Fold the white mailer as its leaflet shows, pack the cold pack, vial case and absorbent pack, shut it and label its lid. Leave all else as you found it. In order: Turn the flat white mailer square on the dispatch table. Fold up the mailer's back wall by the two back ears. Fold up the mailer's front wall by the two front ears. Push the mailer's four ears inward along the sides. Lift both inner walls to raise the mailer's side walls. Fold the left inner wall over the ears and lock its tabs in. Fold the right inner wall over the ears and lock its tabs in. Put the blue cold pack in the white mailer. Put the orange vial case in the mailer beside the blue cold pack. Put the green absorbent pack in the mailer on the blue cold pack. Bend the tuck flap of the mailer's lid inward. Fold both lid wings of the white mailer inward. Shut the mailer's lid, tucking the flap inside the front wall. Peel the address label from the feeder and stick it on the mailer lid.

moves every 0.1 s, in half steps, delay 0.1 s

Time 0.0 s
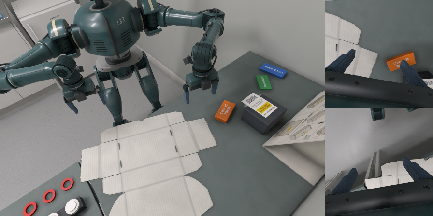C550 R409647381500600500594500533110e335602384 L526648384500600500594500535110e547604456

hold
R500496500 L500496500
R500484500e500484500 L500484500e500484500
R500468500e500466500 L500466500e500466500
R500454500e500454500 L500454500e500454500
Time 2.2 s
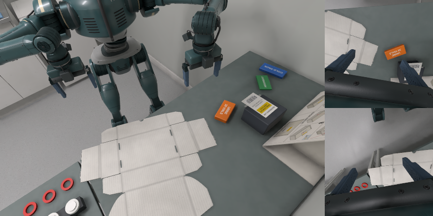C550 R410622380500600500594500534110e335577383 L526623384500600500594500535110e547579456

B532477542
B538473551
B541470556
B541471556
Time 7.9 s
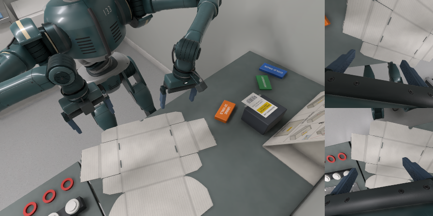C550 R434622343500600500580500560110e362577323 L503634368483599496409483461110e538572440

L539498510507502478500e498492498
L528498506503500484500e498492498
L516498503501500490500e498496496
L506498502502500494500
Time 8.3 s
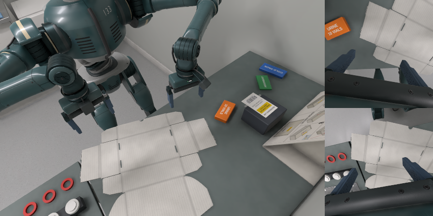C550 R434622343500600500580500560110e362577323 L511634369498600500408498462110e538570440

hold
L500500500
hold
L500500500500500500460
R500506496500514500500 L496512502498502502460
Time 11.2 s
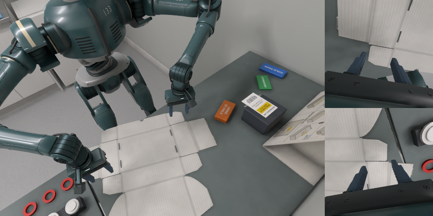C550 R432661311508600503408509463060e355592326 L502662377491600497403491477060e539584442

R500504496500514500500
hold
hold
R500504500 L500504500
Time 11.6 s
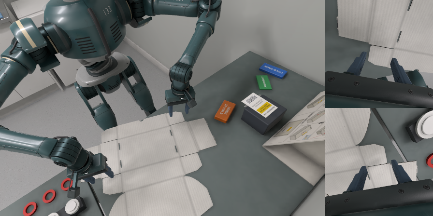C550 R432663310509600502403509478060e355593326 L502662377491600497403491477060e539584442

R502528502 L500528502
R504552504500498500500 L498550504
R504552504 L500552502
R502540504 L500540502
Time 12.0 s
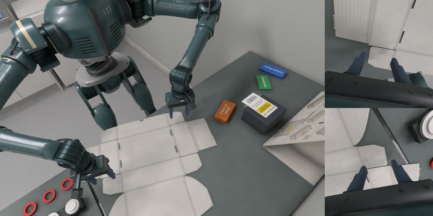C550 R432668310509600502403509477060e356595326 L502668377491600498403491477060e539587442

R502530502 L500528502
R502524500 L500522500
R500512500
R500510500 L498510500
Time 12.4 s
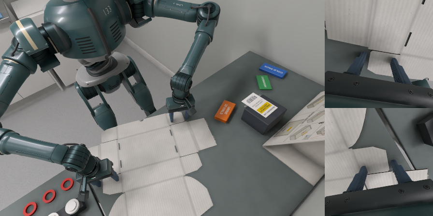C550 R432675311508600502403509476060e358598326 L502674377491600497403491477060e538591441

hold
hold
R506508508 L494506492500498502500
R515506515502496498500 L487504489
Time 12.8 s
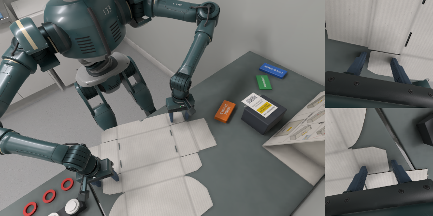C550 R432675311508600501403508476060e358598326 L502674377492600498403492477060e538591441

R531504512502486498500e526500495 L482504501498490504500
R546504501502478498500e542498492 L479504523498480504500
R562504490502472496500e554506493 L476504543500472504500e512496527
R568502490502468494500 L473504550500468504500e512496531
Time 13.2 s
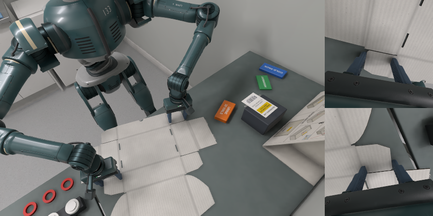C550 R436675311506600502405506469062e363598325 L500674378493600497405492469061e538591441

R570502492502466494500 L469504550500466504500e510504531
R570502494502466496500 L469504548500466504500e510506531
R562502498504470496500 L472504540500470504500e505508522
R552502499504476496500 L478500531500478504500e505502518
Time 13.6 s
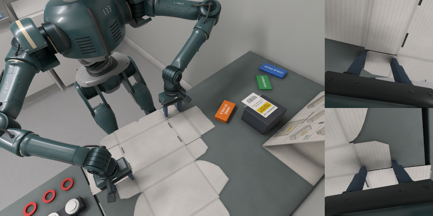C550 R449675309505600503415506448061e376599324 L494674389494600495415492448060e540590447

R532496500502486496500 L485474525500488504500
R516488497 L501448512
R502478494 L529442478
R498470494 L553456445
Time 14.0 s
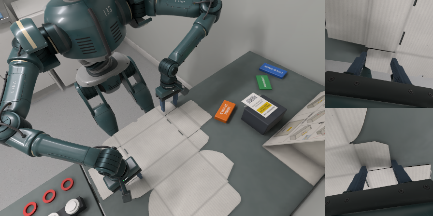C550 R456674308506600505421508439060e382599324 L492669394493600494421491439060e542588451

R500468494 L569476420
R502466492 L573490410
R503468490 L575496406e483496445
R507472484 L575498408500498498500e479502441
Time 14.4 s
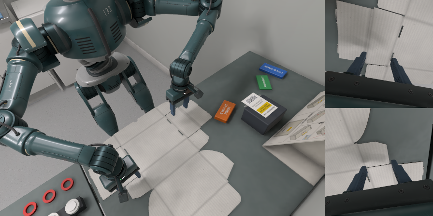C550 R456667307507600505421509439060e381596324 L505662378492600494421490439060e541585447

R511482481 L575496410e477508443
R511490481 L569498416e473512443
R509496483 L554500433e473510447
R509494485 L537500454
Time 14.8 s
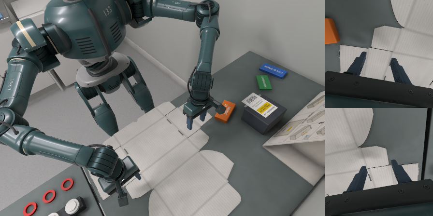C550 R458663303506600505421508439060e384595324 L520662359492600494421491439060e536587434

R506500494 L519502479
L508500494
hold
L500500500500500500500
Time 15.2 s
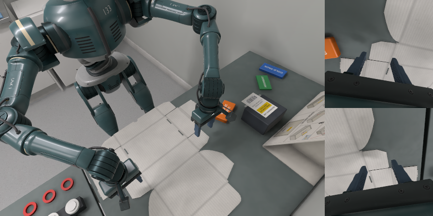C550 R459662301507600505421508439060e386594324 L525662353493600494421491439060e533588429

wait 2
R500528498 L502530498
R502556496 L502556496
R502560496 L502558496
R502544498 L502542496
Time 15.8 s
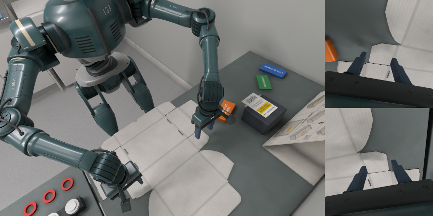C550 R459668301507600505421508439060e387597325 L526667352492600494421491439060e531591428

R500532500 L502530498
R502524500 L500524500
R500514500 L500514500
hold
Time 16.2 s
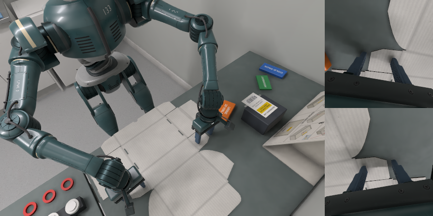C550 R459675300507600505421508439060e389600326 L526674352493600494421491439060e530595426

hold
R506506506 L492506494
R515502511 L485502489
R519502515 L481500485
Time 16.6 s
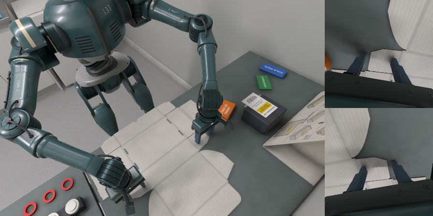C550 R459675300506600504421507439061e389600326 L526674352494600495421492439061e529594425

R517502513 L481500487
R511502509
R511500509 L490500493498502502500
R511492509 L490492493
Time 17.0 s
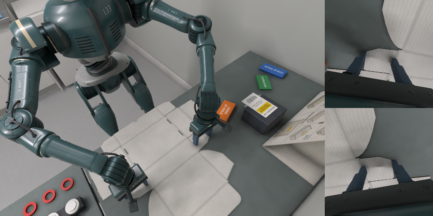C550 R461675302505600504421507440062e391600326 L524674350494600495421492439061e528595424

R511482511504498496500 L488482493
R515470511 L485470491496500504500
R517464513506498494500 L483464489494500506500
R521460517508498492500 L479460485492502508500
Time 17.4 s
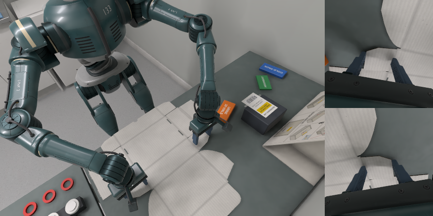C550 R461672302506600504421507439062e390599325 L524671350494600495421492439062e529593424

R519466517509498487500 L479466485491502511500
R506494508511500485500 L492492494489502515500
R492524494513500483500 L508522508487500517500
R485536489515500481500 L517536513485500519500
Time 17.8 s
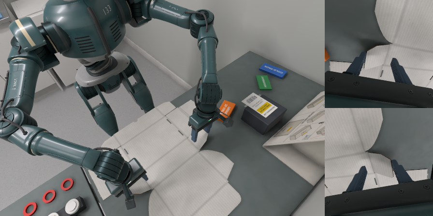C550 R463666303512599508421514440061e388597325 L522665349488599491422485440061e531591427

R487530491517498479500 L515530511485500521500
R502512502521498479500 L498512498485502525500
R519494515525498479492 L481496485486502529492
R525482519529496478500 L477484481488504533500
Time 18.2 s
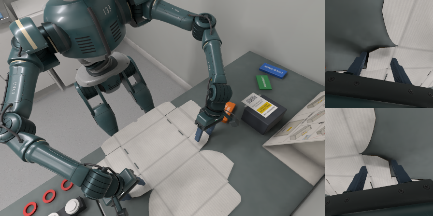C550 R461672302525595521425533442060e383603325 L524671350473594481425467442060e533598433

R527478522531492478482 L473478482488508535482
R525484523529490482500 L471482482490510533500
R517488515525492487482 L481488489494508528482
R513488511520492491500 L487488491495506522500
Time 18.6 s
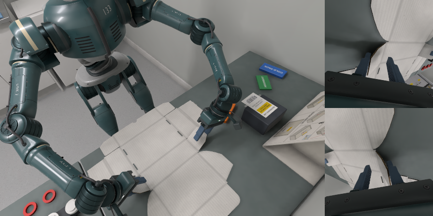C550 R465668305536584540433553448039e387605327 L520667347452584476433447449040e531602432

R508494508514494495469 L490494493499506514469
R498502502510496499500 L498504502500506508500
R486510499506496502500 L505512512502504504500
R490510499 L505512512
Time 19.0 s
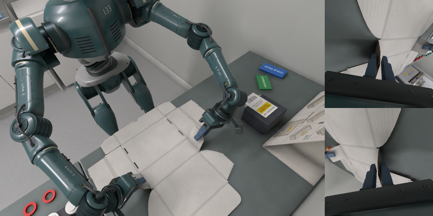C550 R466667306537578551437562452009e393606328 L519666346441577477438438452009e528604428

R498504502
hold
hold
R496498502485500491500 L496496502487500491500
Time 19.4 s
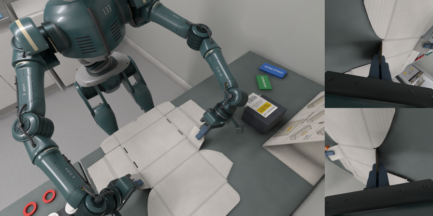C550 R465668306536577552437562452003e394607329 L519667348440577478438438452002e528605429

R492492506473500480500 L494492506475500479500
R488488509462498470500 L491490513464500470500
R486486509456498466500 L489488515456500464500
R485486511452496461500 L489490517450504465500
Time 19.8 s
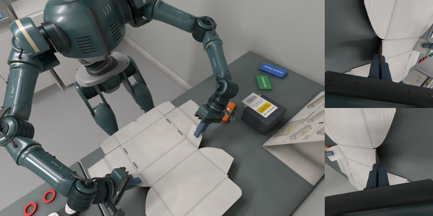C550 R463666307549579536447560440003e377608327 L518665349453579461428440465002e535604441

R481490511453492453500 L487492517444510467500
R478496509457484448500 L487496517440516469500
R478500507457476450500 L489500517442522471500
R480504505461468456500 L493504514448532475500
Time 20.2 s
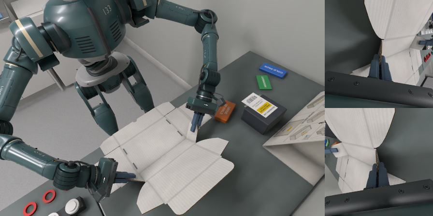C550 R459663310574565517473552419003e354610331 L515663353465565432415448495003e540606461

R484508503466460464500 L497508512459540476500e474566534
R486510501470454472500 L499510512467546476500e467572516
R486514499467448482500 L503514512476552471500e473550492
R486516497463442492500 L505516510484556467500
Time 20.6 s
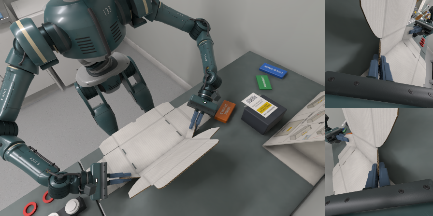C550 R456664311584547528510536407006e350619337 L514663355452547426413464534006e534619469

R488518495458440502500 L506516508492560460500
R494516492454444507500 L508514504495558454500
R496514494452448507500 L506512502495554450500
R498512496448452503500 L504508502489550449500
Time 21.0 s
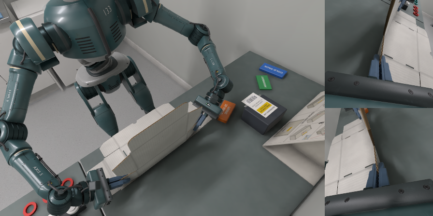C550 R454666310569556545549509413003e360619334 L515665357439556445429491570003e533621461

R498510498446458493500 L502504500477544449500
R498506502447462481500 L498502500467538452500
R498506504444466475500 L496500500461534452500
R498506506442468475500 L494500502461530450500
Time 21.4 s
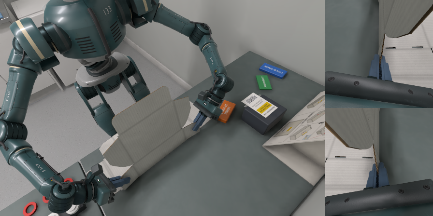C550 R454666310562567541572473436003e362617332 L515666357444566450457527586003e534618457

R496506506441472477500 L492500504463528448500
R496506508439476480500 L492500504463524446500
R495508510437480480500e447490513 L492502504463520444500
R495510510437482480500 L490504507465518444500
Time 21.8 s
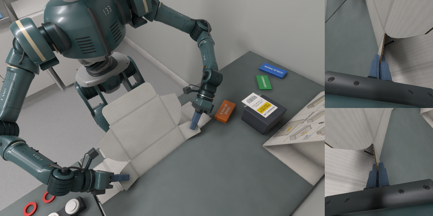C550 R453666312568569524573438472003e353617335 L513666358460569440491562578002e535618465

R493512512435486482500 L488506509465514444500
R493512512437490482500 L486506509465512446500
R493512512445492485500 L488506509469510452500
R497512512459494486500 L488506505476506463500
